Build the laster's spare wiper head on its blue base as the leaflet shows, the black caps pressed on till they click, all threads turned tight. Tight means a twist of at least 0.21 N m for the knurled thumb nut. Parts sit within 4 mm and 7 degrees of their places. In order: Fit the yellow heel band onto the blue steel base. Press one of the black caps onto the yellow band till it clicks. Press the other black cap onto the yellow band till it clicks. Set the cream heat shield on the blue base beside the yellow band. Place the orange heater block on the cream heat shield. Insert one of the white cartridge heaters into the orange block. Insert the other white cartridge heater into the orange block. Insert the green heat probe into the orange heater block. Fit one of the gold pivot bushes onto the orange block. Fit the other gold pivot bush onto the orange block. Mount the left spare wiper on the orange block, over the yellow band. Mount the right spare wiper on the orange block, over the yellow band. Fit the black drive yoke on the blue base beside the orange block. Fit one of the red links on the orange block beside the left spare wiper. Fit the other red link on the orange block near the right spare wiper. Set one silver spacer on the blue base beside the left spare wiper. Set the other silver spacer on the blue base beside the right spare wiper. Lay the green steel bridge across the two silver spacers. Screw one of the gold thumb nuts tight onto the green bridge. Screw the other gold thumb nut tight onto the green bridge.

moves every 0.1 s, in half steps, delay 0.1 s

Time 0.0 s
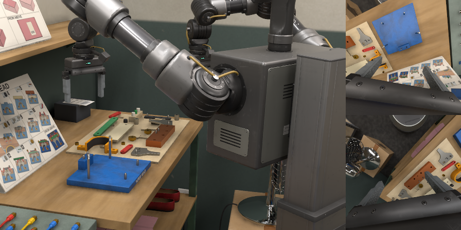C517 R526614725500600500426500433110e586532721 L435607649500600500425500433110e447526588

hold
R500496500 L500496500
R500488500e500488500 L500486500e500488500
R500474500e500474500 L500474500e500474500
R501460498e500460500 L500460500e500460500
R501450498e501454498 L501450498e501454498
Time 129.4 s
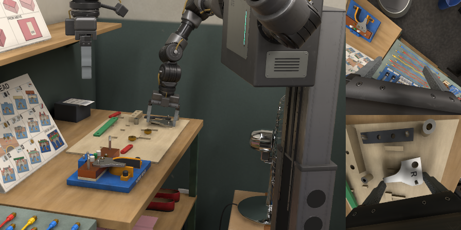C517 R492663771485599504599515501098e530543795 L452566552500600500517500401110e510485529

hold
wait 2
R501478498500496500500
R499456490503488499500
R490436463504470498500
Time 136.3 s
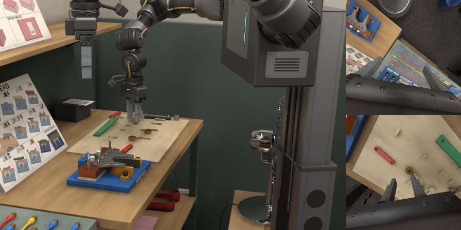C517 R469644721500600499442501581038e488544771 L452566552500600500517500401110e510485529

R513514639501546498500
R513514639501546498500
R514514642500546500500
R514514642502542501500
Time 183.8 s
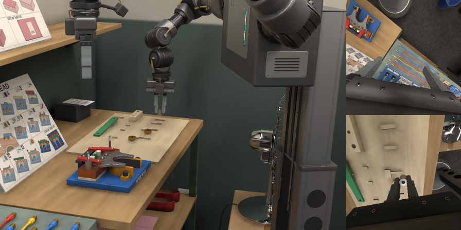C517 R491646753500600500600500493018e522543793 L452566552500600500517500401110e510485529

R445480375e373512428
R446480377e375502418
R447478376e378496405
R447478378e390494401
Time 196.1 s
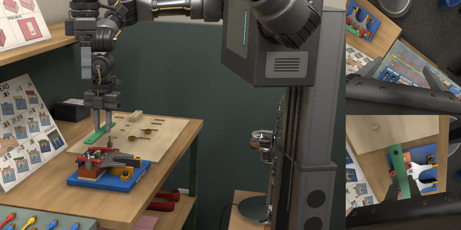C517 R448636654501600501597500476026e459542707 L452566551500600500517500401110e510485529

R502524494
hold
R499500502499500502500
hold
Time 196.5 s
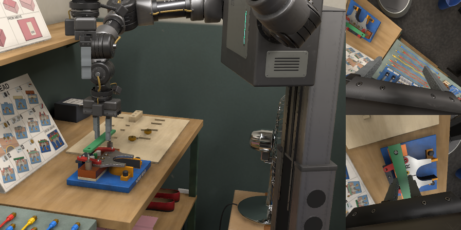C517 R448640650501600500597499476026e459546703 L452566552500600500517500401110e510484529

hold
R500500500
R499504502
R499508502
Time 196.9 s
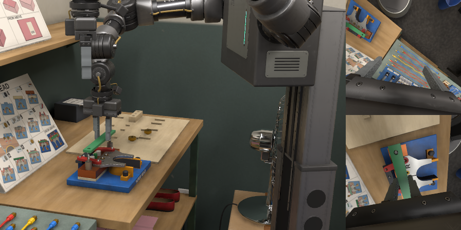C517 R448640650500600500597500476026e459546703 L452566551500600500517500401110e510484529

R500510500
R500510500
R500510500
R500510500
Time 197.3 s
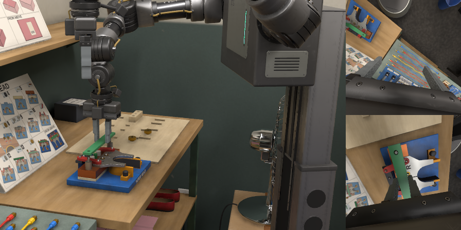C517 R448642650500600500597500476026e460547703 L452566552500600500517500401110e510484529

R500510500
R500510500
R500510500
R503510499
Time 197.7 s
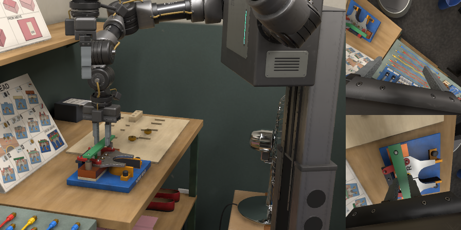C517 R448645650500600500597500476026e460549702 L452566552500600500517500401110e510484529

R503508499
R501508498
R500508500
R500508500
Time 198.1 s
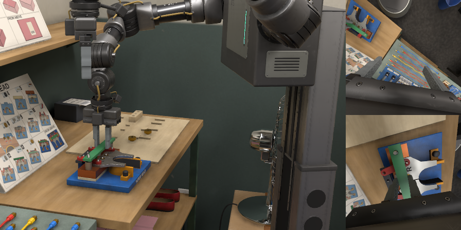C517 R448647650500600500597500476026e460551702 L452566552500600500517500401110e510484529

hold
hold
hold
R502500501500498500510
hold
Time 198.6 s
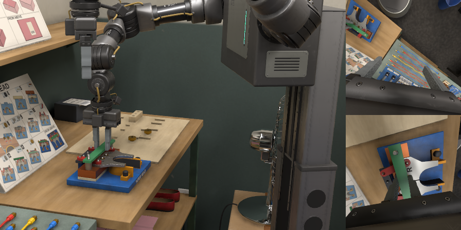C517 R448648650500600500597500476026e460551702 L452566552500600500517500401110e510484529

R502500501500500500500
hold
R500500500
hold
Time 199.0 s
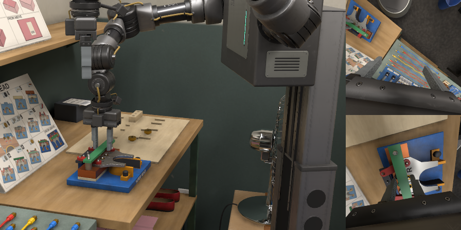C517 R448648650500600500597500476036e460552702 L452566552500600500517500401110e510484529

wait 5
R502502501
hold
hold
hold
R501472503500492500500
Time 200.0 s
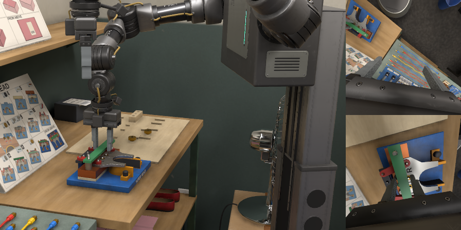C517 R448649650500600500597500476036e460552702 L452566552500600500517500401110e510484529

R501446510500478500500
R508432536500456500500
R517444566500436500500e498442570
R522468585500424500500e504454583
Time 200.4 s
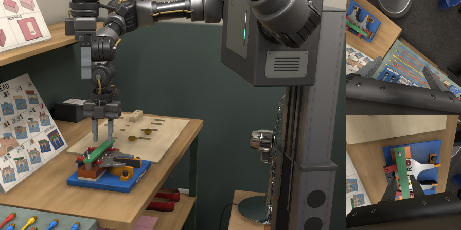C517 R449641652500600500600500491036e459545706 L452566551500600500517500401110e510484529

R523492591501420498510e507472578
R522512588501420498500e513490577
R521518582501420498500e515492574 Le500502500
R519516578500418500500e516492567
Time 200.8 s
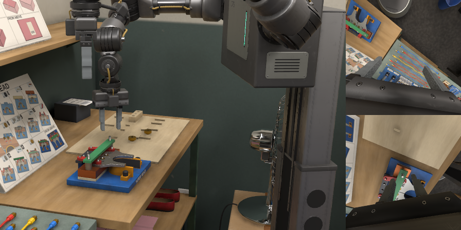C517 R453638670500600501591500543046e461539722 L452566552500600500516500401110e510485530

R521518578500418500500e519494567
R521516578500418500500e522496566 Le498502499
R520516577500418500500e523496564 Le497500501
R518516576500420500500e526496564
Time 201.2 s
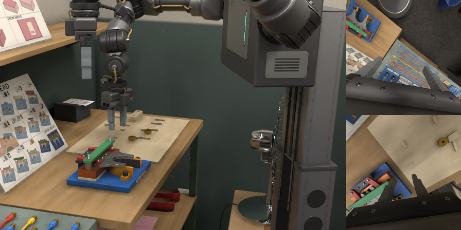C517 R457641685500600500554500584046e464538735 L452566551500600500517500401110e510485529

R520518577500420500500e531508570 Le500500500
R519516578500420500500e538514574
R522518581501418498500e541514574
R522518585500418500500e549516576
